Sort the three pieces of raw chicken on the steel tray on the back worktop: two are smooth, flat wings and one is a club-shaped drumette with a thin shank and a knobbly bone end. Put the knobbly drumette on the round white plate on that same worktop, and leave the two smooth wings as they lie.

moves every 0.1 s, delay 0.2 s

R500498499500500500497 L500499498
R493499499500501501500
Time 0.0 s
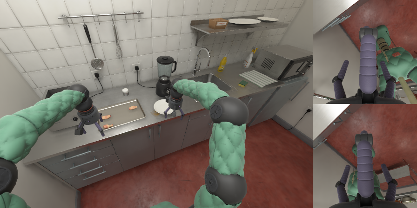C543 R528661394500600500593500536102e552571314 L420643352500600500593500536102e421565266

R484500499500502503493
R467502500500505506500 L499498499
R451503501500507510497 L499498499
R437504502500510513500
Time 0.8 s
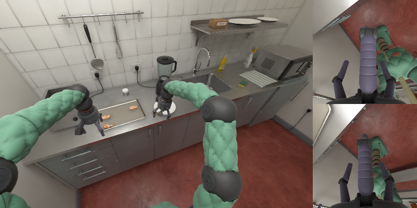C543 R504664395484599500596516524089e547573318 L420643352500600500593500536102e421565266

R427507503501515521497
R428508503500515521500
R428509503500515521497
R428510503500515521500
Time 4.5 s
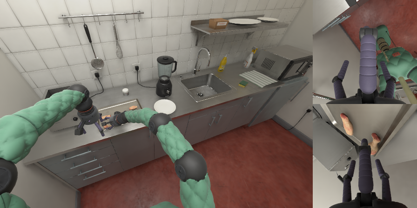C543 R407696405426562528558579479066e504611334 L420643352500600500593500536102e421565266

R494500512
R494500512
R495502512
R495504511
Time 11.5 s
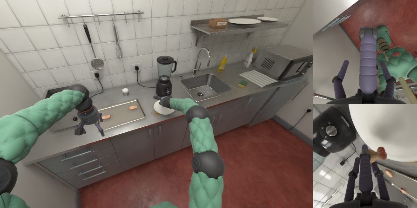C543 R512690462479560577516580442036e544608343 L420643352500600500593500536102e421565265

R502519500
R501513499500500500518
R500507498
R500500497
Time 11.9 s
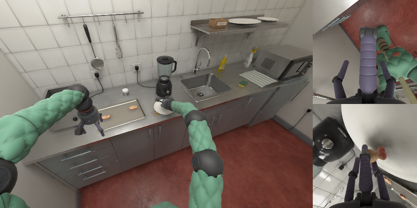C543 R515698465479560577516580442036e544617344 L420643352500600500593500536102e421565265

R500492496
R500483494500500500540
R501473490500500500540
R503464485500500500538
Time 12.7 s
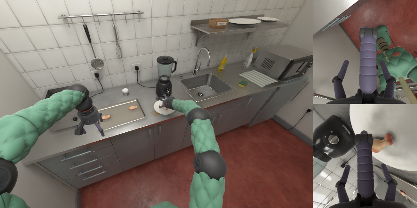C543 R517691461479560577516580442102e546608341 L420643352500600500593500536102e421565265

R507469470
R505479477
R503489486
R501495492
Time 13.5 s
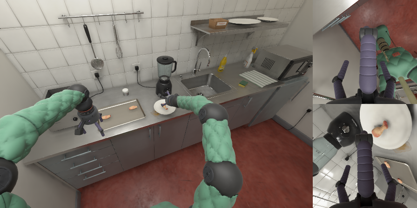C543 R520674448479560577516580442102e551591329 L420643352500600500593500536102e421565266

hold
R499499498
R498499497
hold
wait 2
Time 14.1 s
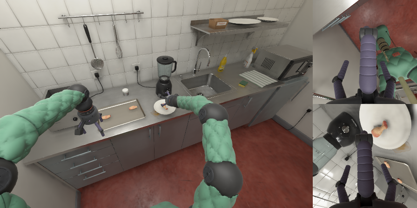C543 R520674448479561577516580442102e551591328 L420643352500600500593500536102e421565266

hold
hold
hold
hold
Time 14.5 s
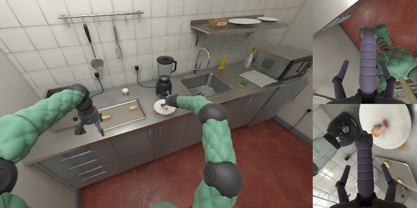C543 R520674448479561577516580442102e551591328 L420643352500600500593500536102e421565266

hold
hold
hold
hold
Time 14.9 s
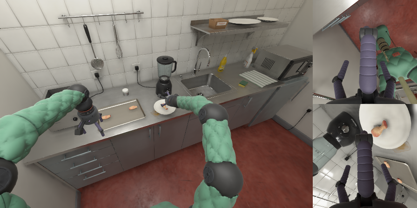C543 R520674448479561577516580442102e551591328 L420643352500600500593500536102e421565266

done
